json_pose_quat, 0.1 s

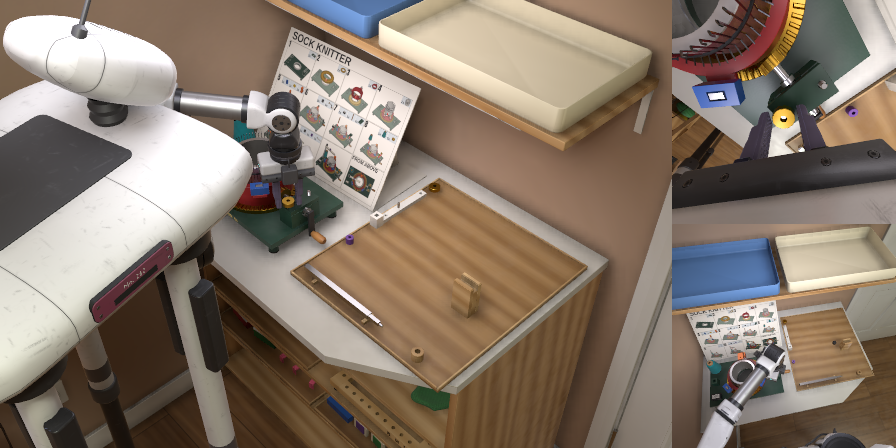R 600 36 105, 0 2 -100, 74 -68 -1, 32. Base. Camera -428 -785 1179, 62 42 -66, 55 -84 -2
{"arm": {"position": [0.600, 0.036, 0.105], "rotation": [0.008, -0.915, -0.402, -0.006], "gripper": 0.032}, "base": [0.000, 0.000, 0.000]}

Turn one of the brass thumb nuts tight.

{"arm": {"rotation": [0.008, -0.916, -0.402, -0.006], "gripper": 0.000}}
